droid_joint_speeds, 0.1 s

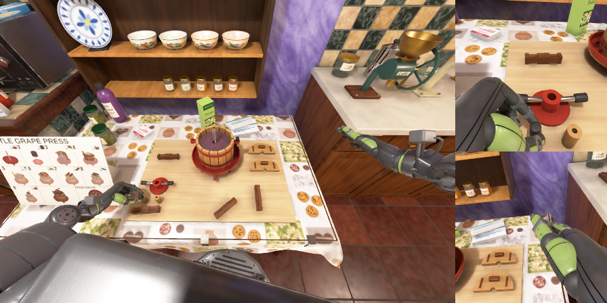R joints 67 83 -76 120 -99 30 -121, 459 -241 286, 7 67 -74, 99 -10 1, 28, tips 55 104 74, 26 141 100, 5 154 102, -18 145 97, -40 123 85. L joints -41 22 41 110 80 -51 -2, 272 416 68, 27 -56 -78, -90 -44 0, 4, tips 15 -32 124, 16 -58 125, 7 -43 74, -10 -40 66, -22 -40 59. Torso joints 446. Base. Camera 94 16 674, 61 14 -78, 22 -98 0

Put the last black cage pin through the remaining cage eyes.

[0.00, 0.00, 0.00, 0.00, 0.00, 0.00, 0.00, 0.70, 0.000, 0.000, 0.000, 0.000, 0.000, 0.000, 0.000, 0.000, 0.000, 0.000, 0.000, 0.000, 0.000, 0.000, 0.000, 0.00, 0.00, 0.00, 0.00, 0.00, 0.00, 0.00, 1.00, 0.000, -0.014, -0.006, 0.000, 0.000, 0.000, 0.000, 0.000, 0.000, 0.000, 0.000, 0.000, 0.000, 0.000, 0.000, 0.000, 0.000, 0.000, 0.00]
